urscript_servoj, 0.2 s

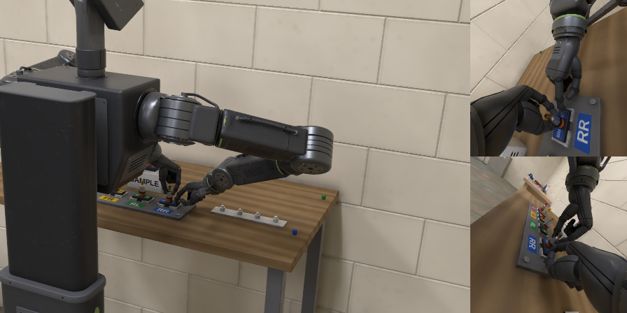R joints 70 64 -111 127 40 -17 21, 367 -108 877, 9 21 -97, 41 88 22, 0, tips 28 65 79, 24 92 102, 5 34 54, -8 32 49, -19 31 46. L joints 94 20 -122 126 32 -55 89, 379 -34 916, 0 0 -100, -74 67 0, 0, tips 6 -32 105, 21 -47 105, 6 -38 58, -9 -35 52, -18 -34 48. Torso joints 763. Base. Camera -1072 -769 1567, 89 33 -31, 36 -93 5
servoj([1.2243, 1.1150, -1.9325, 2.2168, 0.7022, -0.2989, 0.3648]) # right
rq_move(255) # right
set_thumb([0.028, 0.065, 0.079]) # right
set_index([0.024, 0.092, 0.102]) # right
set_middle([0.005, 0.034, 0.054]) # right
set_ring([-0.008, 0.032, 0.049]) # right
set_little([-0.019, 0.031, 0.046]) # right
servoj([1.6463, 0.3563, -2.1239, 2.2000, 0.5581, -0.9613, 1.5506]) # left
rq_move(255) # left
set_thumb([0.006, -0.032, 0.105]) # left
set_index([0.021, -0.047, 0.105]) # left
set_middle([0.006, -0.038, 0.058]) # left
set_ring([-0.009, -0.035, 0.052]) # left
set_little([-0.018, -0.034, 0.048]) # left
set_torso([0.763])
set_base([0.000, 0.000, 0.0000])

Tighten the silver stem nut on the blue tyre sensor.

servoj([1.2269, 1.1084, -1.9366, 2.2124, 0.7050, -0.3137, 0.3639]) # right
set_index([0.023, 0.084, 0.104]) # right
set_middle([0.005, 0.033, 0.055]) # right
set_ring([-0.008, 0.032, 0.050]) # right
set_little([-0.018, 0.031, 0.046]) # right
servoj([1.6463, 0.3560, -2.1239, 2.1978, 0.5589, -0.9590, 1.5493]) # left
set_thumb([0.002, -0.031, 0.105]) # left
set_index([0.025, -0.049, 0.105]) # left
set_ring([-0.009, -0.035, 0.051]) # left
set_little([-0.018, -0.034, 0.047]) # left
set_base([0.000, 0.000, 0.0001])
